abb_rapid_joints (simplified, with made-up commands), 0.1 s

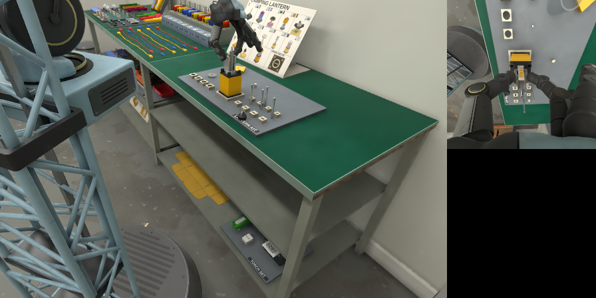R joints 13 28 -6 116 -1 34 21, 610 -190 967, 0 -6 -100, 78 -62 4, 22, tips 0 -24 175, 30 117 164, 0 21 178, -30 114 165. Torso joints 536. Camera -335 -523 1288, 75 27 -60, 36 -93 2
MoveAbsJ [12.8,28.5,-5.8,116.5,-0.5,34.0,21.0], v10, fine, tool0;
g_MoveTo 22.0;
Set_thumb [0.0,-24.1,175.4];
Set_index [30.3,116.8,163.7];
Set_middle [0.0,21.2,177.8];
Set_ring [-30.3,113.8,165.5];
Set_torso [536.2];

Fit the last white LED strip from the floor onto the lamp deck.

g_MoveTo 20.8;
Set_thumb [0.0,-23.3,176.0];
Set_index [30.3,123.4,158.4];
Set_middle [0.0,21.8,177.8];
Set_ring [-30.3,123.8,157.9];
